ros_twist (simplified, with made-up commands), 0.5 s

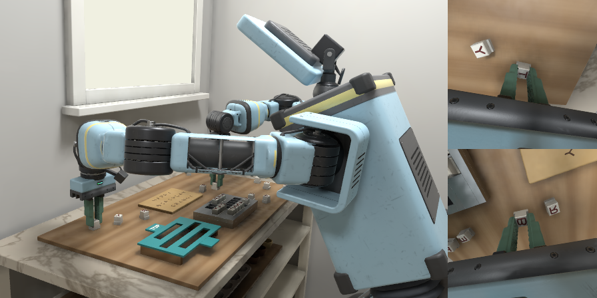R 496 -99 58, 1 0 -100, 100 -1 1, 17. L 608 343 37, 0 -1 -100, 5 100 -1, 17. Base. Camera -176 1075 471, 47 -85 -21, -87 -49 5

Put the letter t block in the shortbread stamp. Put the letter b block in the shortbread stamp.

right_twist: {linear: {x: -0.046, y: 0.026, z: 0.067}, angular: {x: 0.00, y: 0.01, z: 1.54}}
right_gripper: {position: 0.012}
left_twist: {linear: {x: 0.000, y: 0.000, z: 0.000}, angular: {x: 0.00, y: 0.00, z: 0.00}}
left_gripper: {position: 0.012}
cmd_vel: {linear: {x: 0.000, y: 0.000}, angular: {z: 0.000}}
